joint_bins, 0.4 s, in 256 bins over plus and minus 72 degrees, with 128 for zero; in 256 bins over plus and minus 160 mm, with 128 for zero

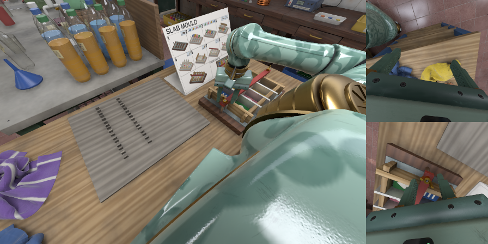R joints 121 112 -112 135 122 -117 -57, 271 -452 931, -1 -1 -100, 86 51 -1, 44. L joints 83 127 -73 117 135 -107 -10, 204 578 1012, 1 0 -100, 58 82 1, 110. Torso joints 285. Base. Head -48 54. Camera 136 -54 1311, 39 -44 -81, -74 -67 0

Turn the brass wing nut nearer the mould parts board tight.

115 126 137 128 125 136 215 34 128 128 128 128 128 128 128 255 128 128 128 128 128 128
